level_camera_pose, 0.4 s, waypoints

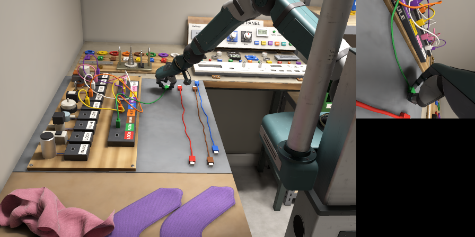R -11 594 1310, 10 87 49, -98 0 21, 5, tips 15 32 124, 16 62 125, 7 44 74. Base. Camera 608, 3 49 87, 100 -6 0
R497648578510587549402500521005t500500500i500500500m500500500 B500500500

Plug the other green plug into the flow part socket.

R497649578510587549402500521000t500506499i500494499m500500495
